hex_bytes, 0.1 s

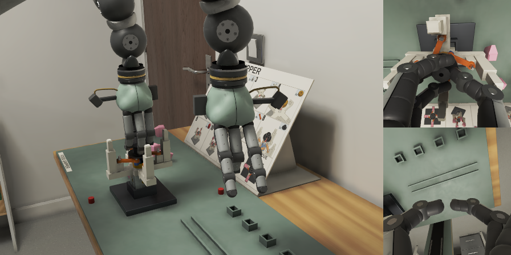R 53 297 654, 0 100 0, 18 0 -98, 8, tips 0 -13 129, 23 103 129, 0 12 131, -23 101 130. L -135 336 887, 0 100 -1, -33 1 94, 19, tips 0 11 142, 23 1 140, 0 -25 147, -23 1 140. Base. Camera 479, -1 32 95, 100 4 0

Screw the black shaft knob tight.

800800800800800800EFE8008008008008008008008008008008008007FA80080F7F780DACBF84800800800800800800800800800800800800800800800
